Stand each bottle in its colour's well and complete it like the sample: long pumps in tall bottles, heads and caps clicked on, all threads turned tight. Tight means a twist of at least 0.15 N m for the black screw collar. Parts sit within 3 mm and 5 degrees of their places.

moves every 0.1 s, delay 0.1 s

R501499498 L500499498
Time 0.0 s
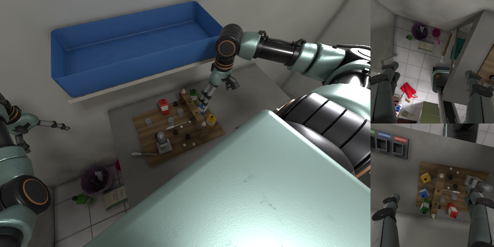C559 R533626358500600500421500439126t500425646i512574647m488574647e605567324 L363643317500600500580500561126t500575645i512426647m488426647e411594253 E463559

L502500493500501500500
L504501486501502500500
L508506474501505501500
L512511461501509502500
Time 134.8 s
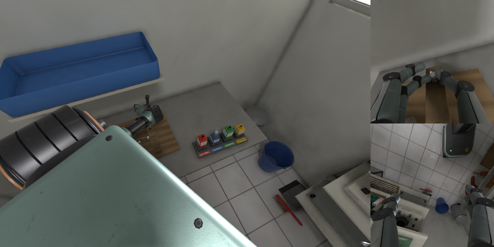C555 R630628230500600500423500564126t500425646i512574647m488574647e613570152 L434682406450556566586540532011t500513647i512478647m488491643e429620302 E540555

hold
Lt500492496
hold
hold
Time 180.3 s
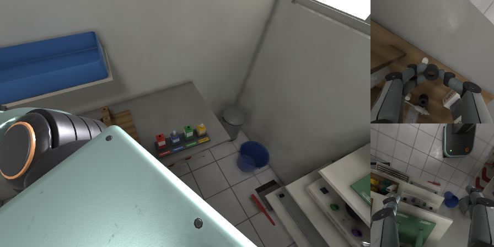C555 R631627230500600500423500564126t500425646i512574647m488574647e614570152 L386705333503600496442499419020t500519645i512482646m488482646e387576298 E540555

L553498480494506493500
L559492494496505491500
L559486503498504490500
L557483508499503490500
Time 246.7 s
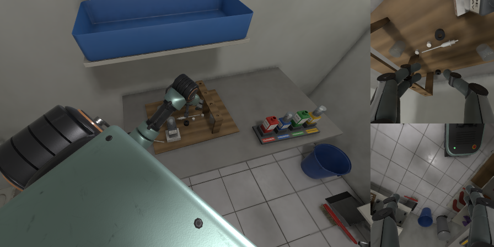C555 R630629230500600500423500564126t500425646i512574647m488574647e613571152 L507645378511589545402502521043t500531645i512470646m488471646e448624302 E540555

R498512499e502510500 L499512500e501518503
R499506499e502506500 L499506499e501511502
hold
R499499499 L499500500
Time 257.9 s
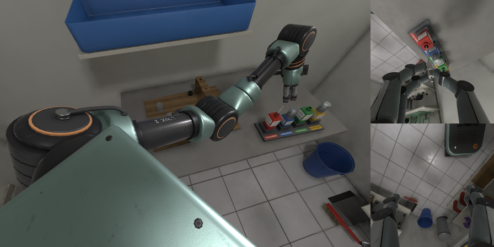C555 R630628230500600500423500564126t500425646i512574647m488574647e613570152 L602610361543590502532483593010t500510645i512477647m488488645e519585313 E540555

L498516500
L498520500
L498522499
L498522499
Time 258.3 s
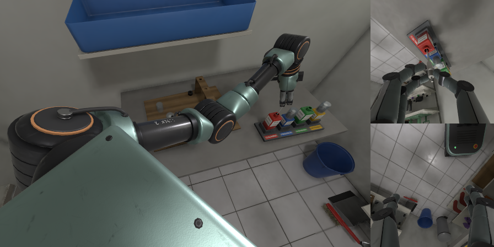C555 R630628230500600500423500564126t500425646i512574647m488574647e613570152 L602617361543590502532483593010t500510645i512477647m488488645e518587312 E540555

L499523499
L499521500
L498519500
L498515500
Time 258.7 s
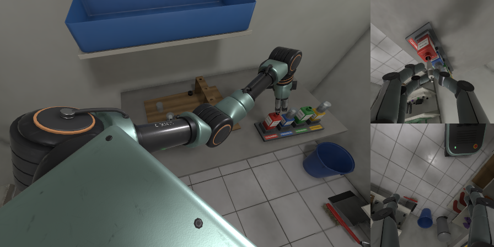C555 R630628230500600500423500564126t500425646i512574647m488574647e613570152 L603626361543590502532483593010t500510645i512477647m488488645e517590311 E540555

L498512500
L498511500
L498511499
L498510499
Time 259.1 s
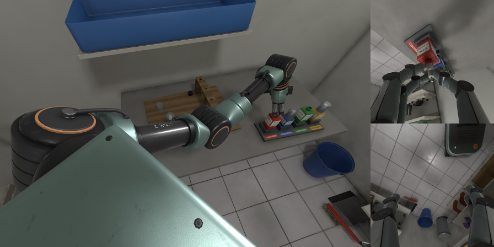C555 R630628230500600500423500564126t500425646i512574647m488574647e613570152 L602632361543590502532483593010t500510645i512477647m488488645e516592310 E540555

L498507500
L499505500
hold
hold
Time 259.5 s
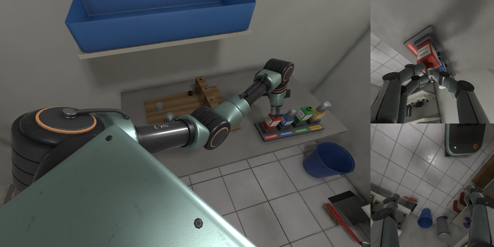C555 R630628230500600500423500564126t500425646i512574647m488574647e613570152 L603636361543590502532483593010t500510645i512477647m488488645e516593310 E540555

hold
hold
L498499500501501500500t500501501m500506498
Lt500501500m500502499
Li500499500m500499500
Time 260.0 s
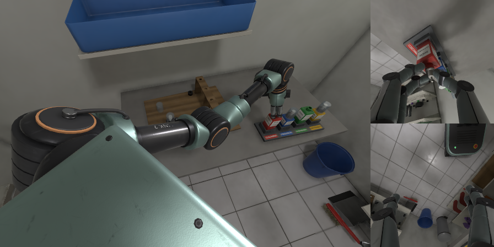C555 R630628230500600500423500564126t500425646i512574647m488574647e613570152 L603636361543590502532483593010t500510645i512477647m488488645e516593310 E540555

L498497499t500500499i500497500m500497500
L493488499499499499500t500502499i500496500m500496500
L487479499498498499500t500504500i500495500m500496500
L480479502494494497500t500514500i500491500m500489501
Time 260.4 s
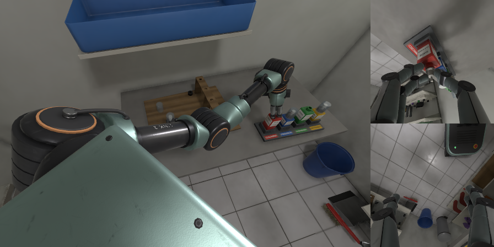C555 R630628230500600500423500564126t500425646i512574647m488574647e613570152 L602634361543590502532483593015t500512645i512475647m488486645e515594310 E540555

L473485504489489495500t500513500i500495500
L459492507483480493500t500510500i500499500m500493501
L446495507480473492500i500504500
L437497506480471493500i500505500m500498501
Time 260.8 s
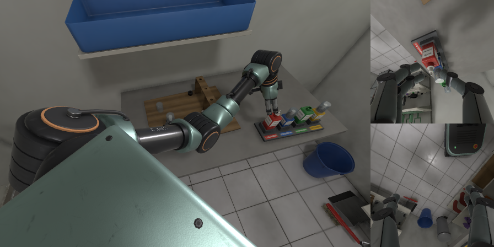C555 R630628230500600500423500564126t500425646i512574647m488574647e613570152 L594628362548588498521491597035t500524645i512469647m488477646e508601311 E540555

L437499504482472495500
L437501503484472497500
L437503503484472499500i500501500
L438504503485472501500
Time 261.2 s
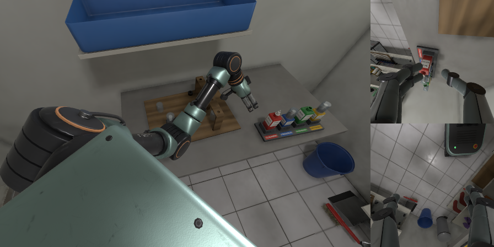C555 R630628230500600500423500564126t500425646i512574647m488574647e613570152 L569627364557582497479518596036t500527645i512473647m488474647e487616311 E540555

L438506503485472502500
L439509503484472502500
L439511503483473503500
L440514504481474504500
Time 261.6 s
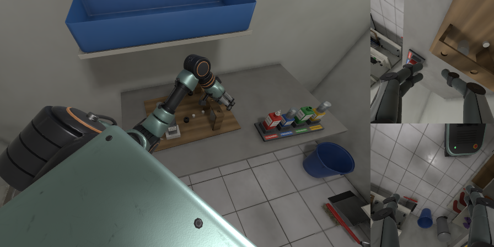C555 R630628230500600500423500564126t500425646i512574647m488574647e613570152 L540630366556583504440538570036t500527645i512474647m488474647e459621314 E540555

L440516505479474504500
L441518505477475504500
L440519504475475505500
L440520504474476505500
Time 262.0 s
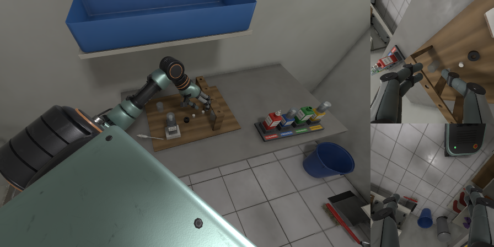C555 R630628230500600500423500564126t500425646i512574647m488574647e613570152 L516637367550586499418548530036t500527645i512474647m488474647e429611318 E540555

L440520503473477505500
L440520501471478504500
L441520499470480503500
L442520495471483500500
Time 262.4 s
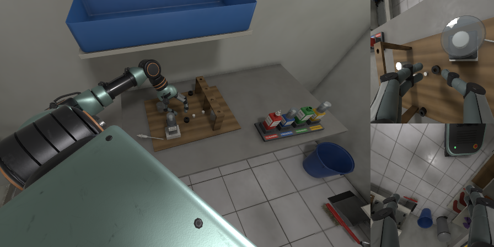C555 R631628230500600500423500564126t500425646i512574647m488574647e614570152 L491645368548586481412545482036t500527645i512474647m488474647e409593321 E540555

L444519491472485498500
L444517488474484497500
L446516485476484496500
L448515483479484495500
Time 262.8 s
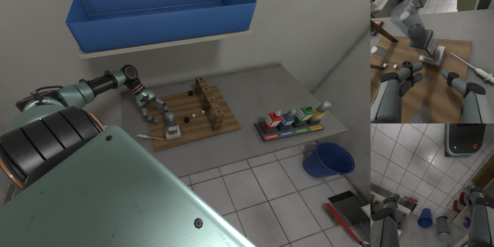C555 R631628230500600500423500564126t500425646i512574647m488574647e614570152 L468653365556573461422531446036t500527645i512474647m488474647e402585319 E540555

L450515481482483494500
L454515481486482494500
L458515482488481494500
L463513484491480493500
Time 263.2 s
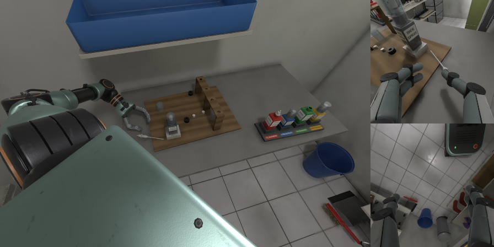C555 R631627230500600500423500564126t500425646i512574647m488574647e614570152 L450659359570558459438521424036t500527645i512474647m488474647e398583315 E540555

L469510487494482494500
L483507492497488496500
L494505494498493498500
L500502497499497499500
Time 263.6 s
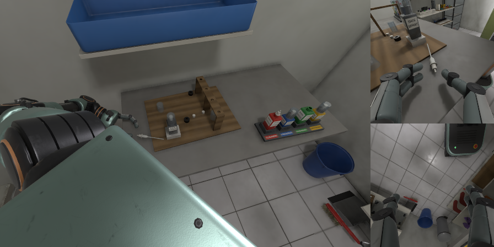C555 R631627230500600500423500564126t500425646i512574647m488574647e614570152 L436664353585547474464515408036t500527645i512474647m488474647e395585309 E540555

hold
hold
hold
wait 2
L501499499
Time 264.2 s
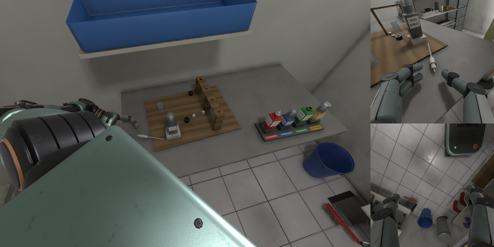C555 R631627230500600500423500564126t500425646i512574647m488574647e614570152 L435665353586546476466515407036t500527645i512474647m488474647e395585308 E540555

hold
hold
hold
L504502496t500495500i500505500m500506500
L509504493
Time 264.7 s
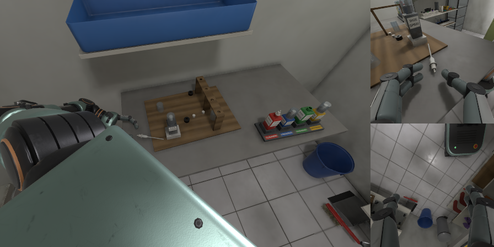C555 R631628230500600500423500564126t500425646i512574647m488574647e614570152 L436665353586546476466515407036t500527645i512474647m488474647e395585308 E540555

L512505492t500495500i500505500m500506500
L513505493t500495500i500505500m500506500
L512505495t500495500i500505500m500504500
L509504497t500497499i500503499m500503499
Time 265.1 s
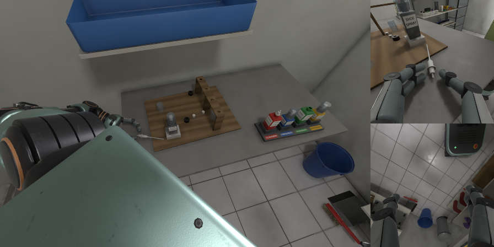C555 R631628230500600500423500564126t500425646i512574647m488574647e614570152 L440667350586546476466515407024t500521645i512479647m488481647e394585307 E540555

Lt500498500i500502500m500501500
L501500499t500498499i500502499m500503499
Lt500501500i500499500m500499500
Lt500500501i500501500m500499500
Lt500497501i500495500m500503500
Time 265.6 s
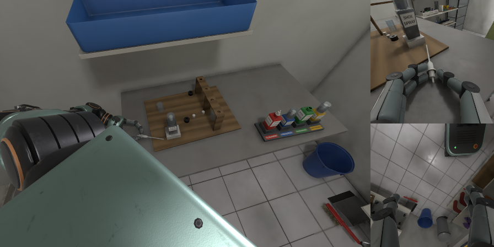C555 R631628230500600500423500564126t500425646i512574647m488574647e614570152 L443668350586546476466515407017t500518645i512483646m488484646e394587306 E540555

Lt500497501m500507497
Lt500496500
Lt500495500i500497501m500506498
Lm500506498
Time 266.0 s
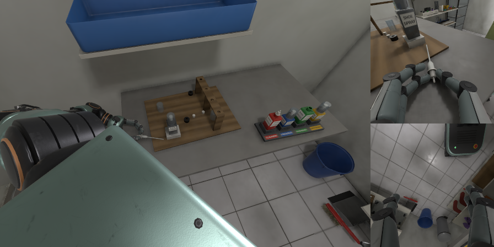C555 R631628230500600500423500564126t500425646i512574647m488574647e614570152 L443668350586546476466515407013t500514646i512479646m488489644e394587306 E540555

Lt500495499m500506497
Lt500493498m500506497
Lt500492498
Lt500492497
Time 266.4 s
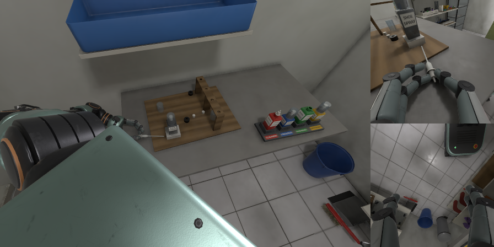C555 R631628230500600500423500564126t500425646i512574647m488574647e614570152 L443668350586546476466515407011t500512646i512477647m488490644e394587306 E540555

hold
hold
L499492500501501500500
L499485504
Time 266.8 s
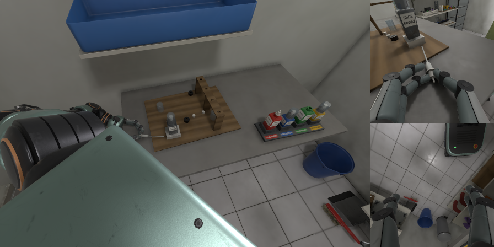C555 R631628230500600500423500564126t500425646i512574647m488574647e614570152 L443668350586546476466515407010t500510646i512477647m488489644e394587306 E540555

L498479515503501500500
L498476528506501500500
L506473539509502500500
L518471544512503499500
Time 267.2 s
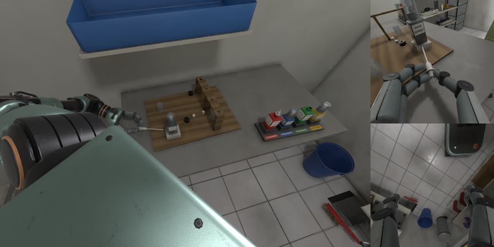C555 R631627230500600500423500564126t500425646i512574647m488574647e614570152 L442660358585547477464520409010t500510646i512477647m488489644e394580311 E540555

L534472536514506498500
L546473526515509498500
L554474514515511497500
L556474506516513497500
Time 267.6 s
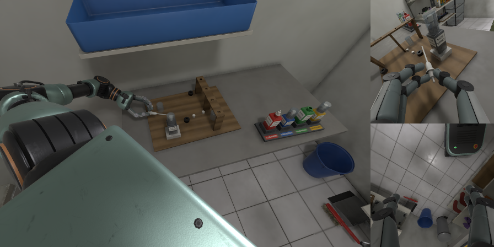C555 R631627229500600500423500564126t500425646i512574647m488574647e614570152 L457649372584550478456538419010t500510646i512477647m488489644e397577317 E540555

L558475500518514496500
L557477495519514496500
L557477492521514496500
L558477490523514495500
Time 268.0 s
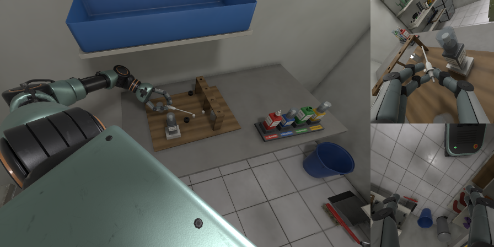C555 R631628229500600500423500564126t500425646i512574647m488574647e614570152 L481639372581552474444559442010t500510646i512477647m488489644e400580320 E540555

L559477489525514495500
L558479488527514495500
L556481488530514496500
L555484489534515497500
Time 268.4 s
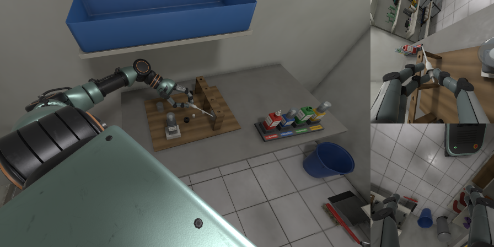C555 R631628230500600500423500564126t500425646i512574647m488574647e614570152 L506630367580556477440577480010t500510646i512477647m488489644e406589321 E540555

L552486492536515499500
L549487494538515501500
L545487497539517503500
L542486500540519506500
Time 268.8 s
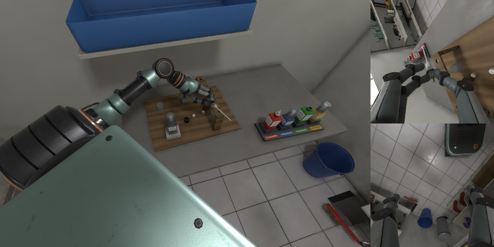C555 R630628229500600500423500564126t500425646i512574647m488574647e613570152 L528625365576564492442574535010t500510646i512477647m488489644e423607319 E540555

L542484503541522509500
L540483507541524511500
L539480510541528514500
L538478512541530516500
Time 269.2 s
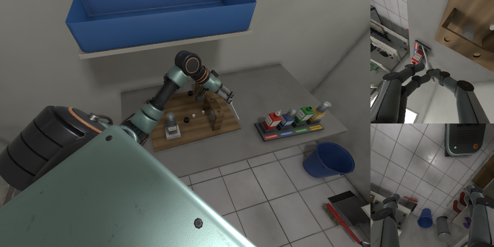C555 R630628230500600500423500564126t500425646i512574647m488574647e613570152 L543620367569572506453538580010t500510646i512477647m488489644e453619316 E540555

L536478512540531518500
L535478512539532519500
L531479511535531519500
L526482510530527517500
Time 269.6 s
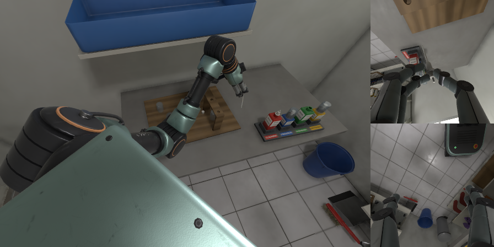C555 R630628230500600500423500564126t500425646i512574647m488574647e613570152 L559611372556580522494477597010t500510646i512477647m488489644e486615313 E540555

L519487508523520513500
L512491505516513509500
L505495503508507505500
hold
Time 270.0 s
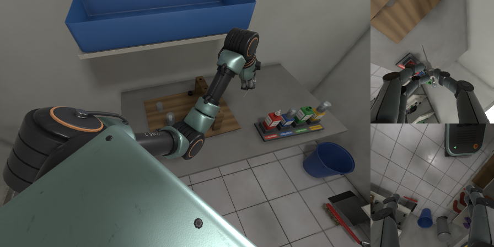C555 R630628230500600500423500564126t500425646i512574647m488574647e613570152 L567605376549581533529449581010t500510646i512477647m488489644e500609310 E540555

hold
hold
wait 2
L497500500
hold
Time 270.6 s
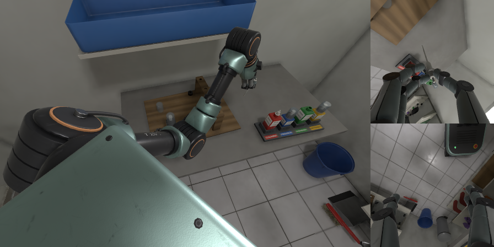C555 R630628230500600500423500564126t500425646i512574647m488574647e613570152 L568605376548581534532448579010t500510646i512477647m488489644e501608309 E540555

hold
hold
B504498498
B513493492
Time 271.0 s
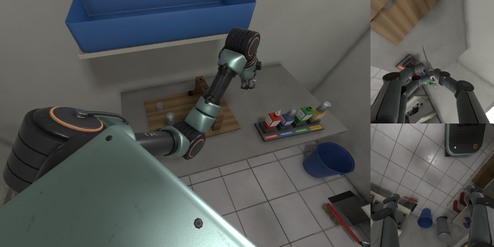C555 R630628230500600500423500564126t500425646i512574647m488574647e613570152 L568605376548581534532448579010t500510646i512477647m488489644e501609309 E540555

B527485483
B540478475
B547473471
B551471468
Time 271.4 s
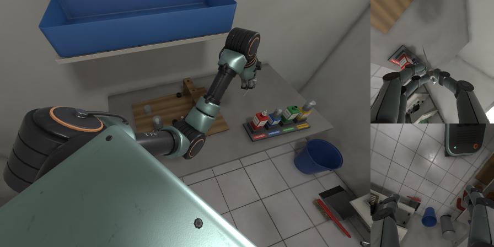C555 R631627230500600500423500564126t500425646i512574647m488574647e615570153 L569605377548581534531448579010t500510646i512477647m488489644e503609310 E540555

B547474470
B539479475
B526485483
B511493492
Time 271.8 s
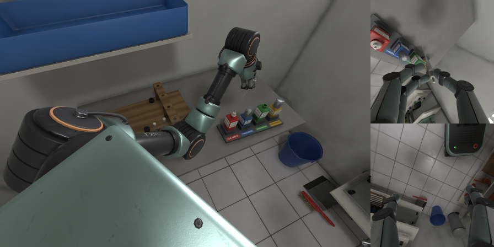C555 R629628229499600500423500564126t500425646i512574647m488574647e610569151 L567605376547581534532448579010t500510646i512477647m488489644e496609308 E540555

hold
hold
hold
hold
